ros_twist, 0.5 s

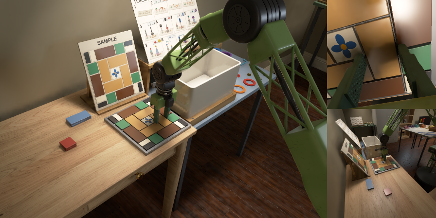R 886 -166 24, 0 0 -100, -6 -100 0, 52. Base. Camera 242 667 890, 48 -63 -61, -74 -66 10

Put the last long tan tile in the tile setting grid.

twist: {linear: {x: 0.000, y: 0.000, z: 0.051}, angular: {x: 0.00, y: 0.00, z: 0.00}}
gripper: {position: 0.049}
cmd_vel: {linear: {x: 0.000, y: 0.000}, angular: {z: 0.000}}
